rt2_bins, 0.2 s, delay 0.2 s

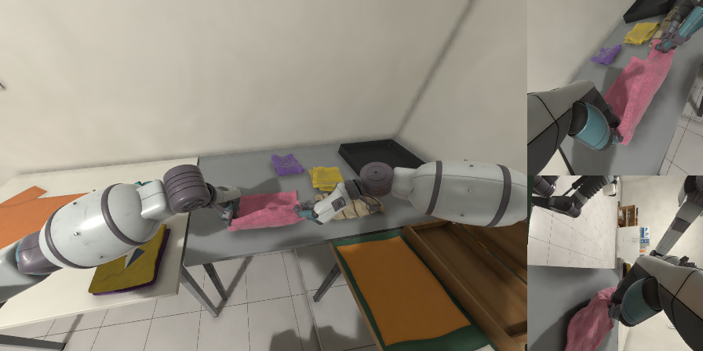R 566 -213 903, 58 49 -65, -63 77 2, 0, tips 20 48 153, 29 61 154, 7 61 153. L 571 36 904, -8 6 -100, -84 54 10, 0, tips 22 -48 153, 31 -62 155, 5 -59 153. Base. Head -10 42. Camera 212 -14 1414, 73 -13 -67, -17 -98 0

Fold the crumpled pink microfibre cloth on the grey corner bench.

0 140 126 130 131 137 122 255 128 128 128 128 128 128 128 128 128 142 127 130 132 135 124 255 128 128 128 128 128 128 128 128 128 128 128 128 128 128
